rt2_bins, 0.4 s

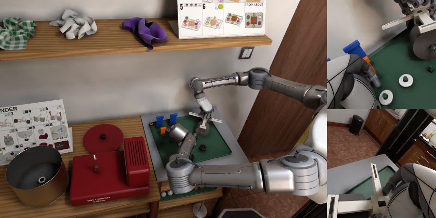R 624 -153 912, -2 -4 -100, -98 18 1, 18, tips 15 28 133, 17 77 135, 7 48 68, -11 46 60. L 658 51 842, -7 -15 -99, -75 66 -5, 25, tips 15 -22 122, 17 -79 123, 7 -47 80, -11 -44 71. Base. Camera 176 842 1915, 46 -58 -67, -74 -67 7

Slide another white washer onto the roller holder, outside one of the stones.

0 128 128 128 128 128 128 246 128 128 128 128 128 128 128 128 128 128 128 128 128 128 141 128 128 128 195 128 128 128 128 128 128 128 128 128 128 128 128 128 128 128
